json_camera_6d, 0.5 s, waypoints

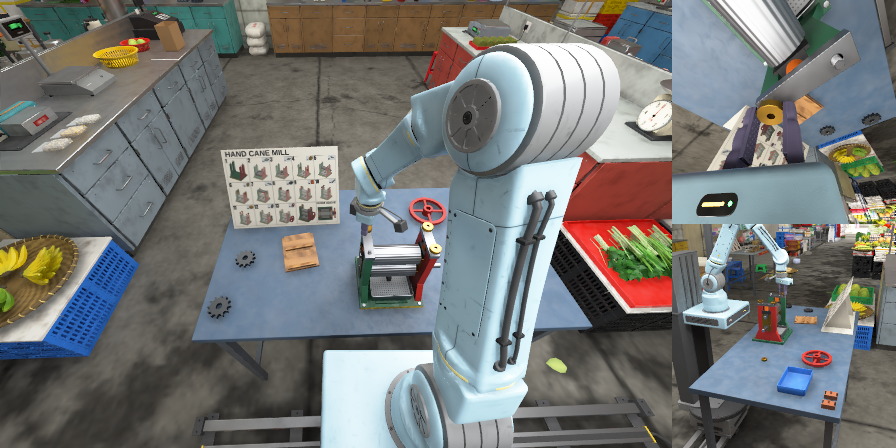R 79 16 684, 0 65 76, -45 68 -58, 27. Base. Head 0 49. Camera 779, 0 -65 -76
{"arm": {"position": [0.079, 0.016, 0.684], "rotation": [0.895, 0.338, -0.290, -0.446, 0.681, -0.581], "gripper": 0.027}, "base": [0.000, 0.000, 0.000], "head": [-0.002, 0.860]}

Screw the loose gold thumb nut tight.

{"arm": {"position": [0.072, 0.006, 0.692], "rotation": [-0.004, 0.760, -0.650, -1.000, 0.000, 0.006], "gripper": 0.018}, "base": [0.000, 0.000, 0.000], "head": [-0.003, 0.860]}
